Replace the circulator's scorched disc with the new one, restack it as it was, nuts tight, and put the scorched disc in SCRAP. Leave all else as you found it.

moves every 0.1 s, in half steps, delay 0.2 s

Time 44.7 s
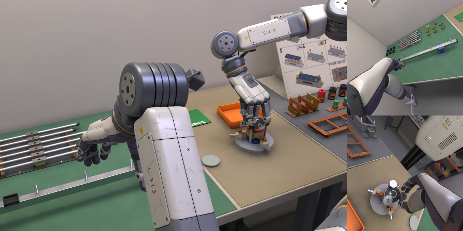C530 R552642486500600500563500422028t515525624i523568626m506568625r490540566l478539560e610577508 L476606385500600500572500430096t515512623i521394624m504394625r487393622l472396602e514610308

R502498500500614502500
R502500500500612502500e593462527
R500500498500610502500
R500502498500598502500
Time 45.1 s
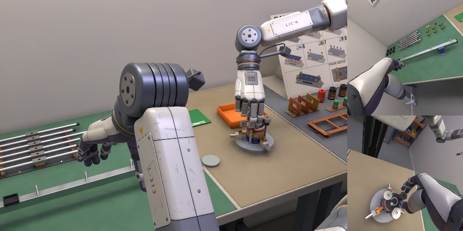C530 R552642486500600501498501400028t515525624i523568626m506568625r490540566l478539560e627574516 L476606385500600500572500430096t515512623i521394624m504394625r487393622l472396602e514610308

R502502498500578502500
R502502500500546502500
hold
hold
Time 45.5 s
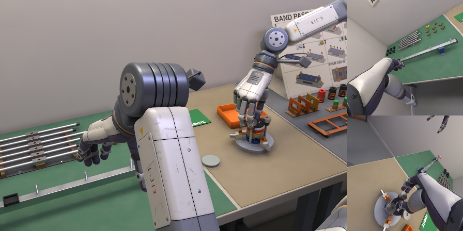C530 R552642486500600500436500423028t515525624i523568626m506568625r490540566l478539560e640564517 L476606385500600500572500430096t515512623i521394624m504394625r487393622l472396602e514610308

hold
Rt500504501i500494500m500495500
R500498498500498500500
R498498500500496500500i500493500m500495500
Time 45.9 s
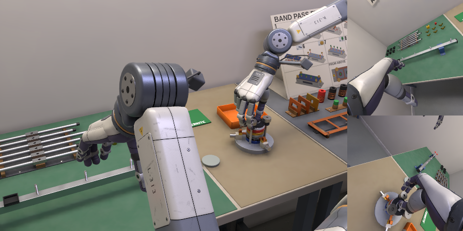C530 R552643486500600500430500428028t515525624i523568626m506568625r490540566l478539560e641562517 L476606385500600500572500430096t515512623i521394624m504394625r487393622l472396602e514610308

Rt500506500i500493500m500494500
R498500500500496500500t500502500i500498500
R500500500500496500500t500503499i500497499m500499499
R500500500500488500500t500508498i499495498m500498498
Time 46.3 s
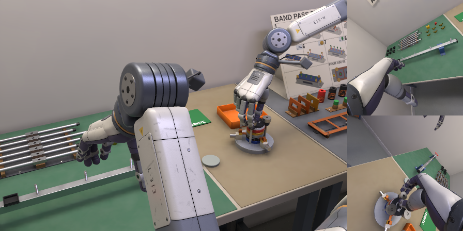C530 R552642486500600500432500427018t515529625i524562627m506562626r490540566l478539560e641562517 L476606385500600500572500430096t515512623i521394624m504394625r487393622l472396602e514610308

R500500500500474500500t501514496i499492497m500496497r500500497l501500497
R500500500500450500500i499493498
R500500500500426500500t501512497
R500500500500406498500r500500497l501500498
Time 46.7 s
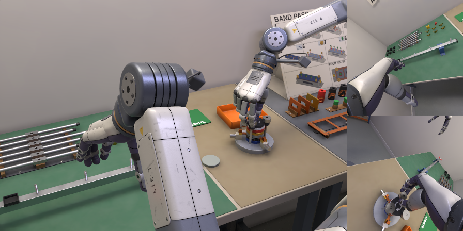C530 R552642486500600500442500419017t515530625i524561626m506562625r490540564l479539558e640565518 L476606385500600500572500430096t515512623i521394624m504394625r487393622l472396602e514610308

R500500500500394498500i498493498m500495498l500500498
R500500500500388500500t500513496i498492497m500494498r500500497l500500498
R500500500500388500500t500515495i498491497r500500497l500500498e408518459
R500500500502388500500m500494498l500501498
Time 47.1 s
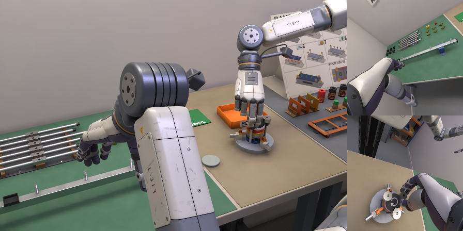C530 R552642486500600500504500400016t516530625i524561626m506562625r491540561l479539555e628574517 L476606385500600500572500430096t515512623i521394624m504394625r487393622l472396602e514610307

R500500500502388500500r499501497l500501498
R500500500502388498500m500493497l500501498
R500500500502386498500l500501498
R500500500502386500500e458484460
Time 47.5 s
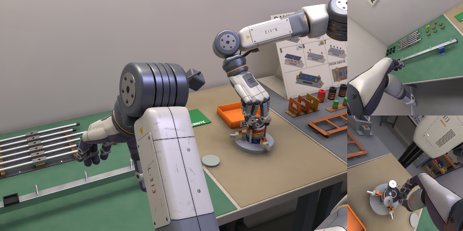C530 R552642486499600499573500431016t516530624i524561626m506561625r490540558l479540553e611577509 L476606385500600500572500430096t515512623i521394624m504394625r487393622l472396602e514610308

R500498500502386500500r500502499l500501499
R500498500502386500500
R500500500502386500500
R500500500502386500500
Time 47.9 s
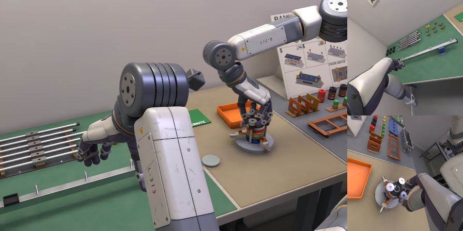C530 R552642486500600499600500503016t516530624i524561626m506561625r490541557l478541551e603575501 L476606385500600500572500430096t515512623i521394624m504394625r487393622l472396602e514610308

R500498500502386500500e520464503
R500498500500386500500
R500498500500386500500
R500500500500388502500
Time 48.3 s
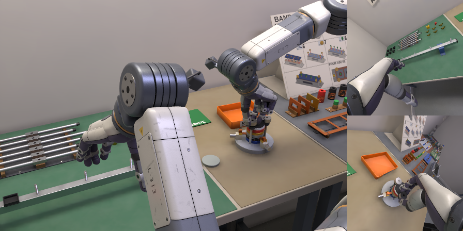C530 R552642486501600500568500573016t516530624i524561626m506561625r490542556l478542551e604570500 L476606385500600500572500430096t515512623i521394624m504394625r487393622l472396602e514610308

R500500500500388502500e562472533
R500498500500388500500
R500498498500386500500
R500500500500388500500
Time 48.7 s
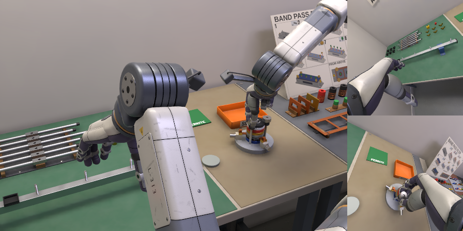C530 R552642486500600500496500600016t516530624i524561626m506561625r490542556l478542551e614564506 L476606385500600500572500430096t515512623i521394624m504394625r487393622l472396602e514610308

R500500500500388500500e598510547
R502500500500386500500
R502500500500390500500
R500500500500402502500e575516526
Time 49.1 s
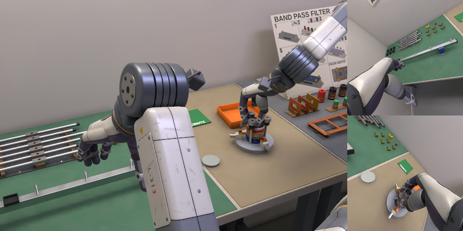C530 R552642486501600500427500568016t515530624i524561626m506562625r490542556l478542551e631564514 L476606385500600500572500430096t515512623i521394624m504394625r487393622l472396602e514610308

R500498502498424502500
R500496502498456500500
R500496500500482500500
R500498500t501513497i498492498m500494498r500501499
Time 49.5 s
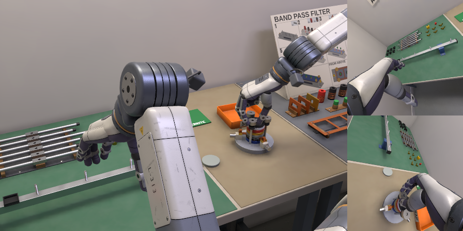C530 R552642486500600500401500513016t515530624i524561626m506562625r490542556l478542551e646567520 L476606385500600500572500430096t515512623i521394624m504394625r487393622l472396602e514610308

Rt500510497i499493498m500495498
hold
Rt501511497
hold
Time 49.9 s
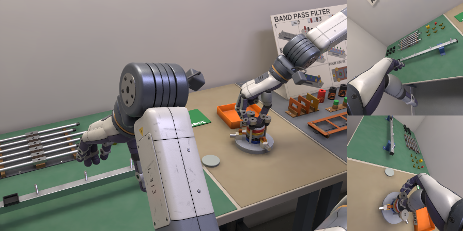C530 R552642486500600501400500508016t514530624i524561626m506562625r490543556l478542551e647567520 L476606385500600500572500430096t515512623i521394624m504394625r487393622l472396602e514610308

R500494500
R500486500
R500472500
R500460500
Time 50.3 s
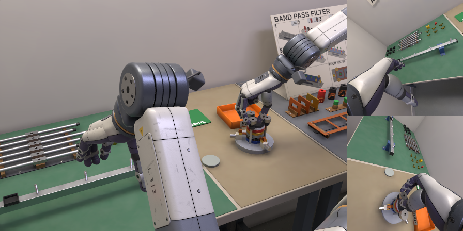C530 R552641486500600501400500509016t514530624i525560626m506562625r490543556l478542551e647567520 L476606385500600500572500430096t515512623i521394624m504394625r487393622l472396602e514610308

R506444502500510500500
R516434509500530500500
R531452518500556500500e521456483
R543490526498580500500e505464482
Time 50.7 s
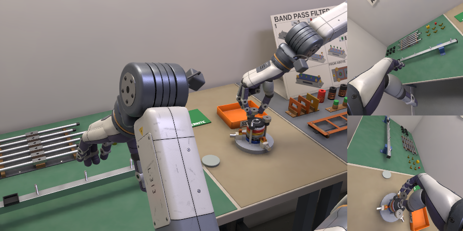C530 R553632487500600501401500513016t514530624i525560626m506562625r490543556l478542551e649563519 L476606385500600500572500430096t515512623i521394624m504394625r487393622l472396602e514610308

R552524533498596498500t502512497i498493498e487476485
R556542537500606498500t503514497m500494498e467486488
R556548537502608500500t503515496i498492497e451492488
R556550537502608500500i498491497e444498489
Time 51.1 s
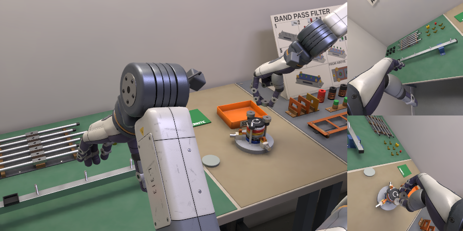C530 R562631492500600499424501565016t515530624i525560626m506562625r490543556l478542551e651557516 L476606385500600500572500430096t515512623i521394624m504394625r487393622l472396602e514610308

R558550535500610498500e444508493
R558552537500610498500m500493497e448518497
R554564533500600498500e452532504
R545580526500580498500e456544508
